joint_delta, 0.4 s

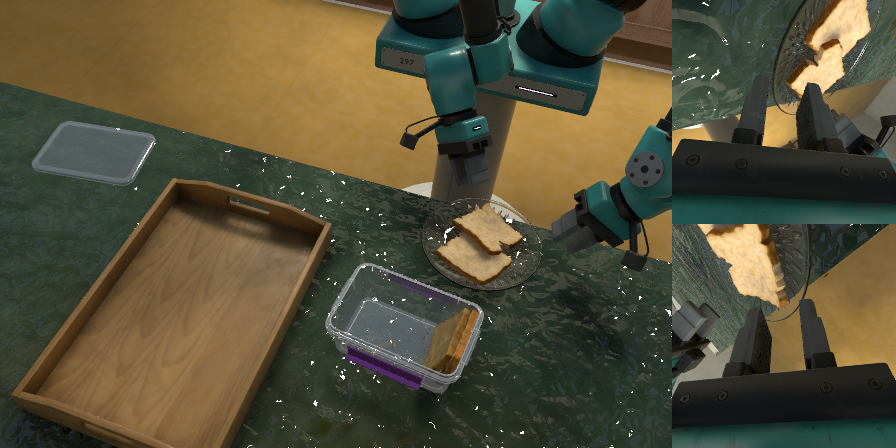R joints -32 51 131 11 -32 56, 491 59 821, 48 46 -74, -46 -59 -66, 28. L joints 10 41 105 38 32 -32, 577 237 830, 18 -61 -78, 14 -76 63, 28. Camera 1385 130 1687, -61 -23 -76, -36 93 1

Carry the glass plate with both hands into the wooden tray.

R501514525575387570500 L505529495528485462500
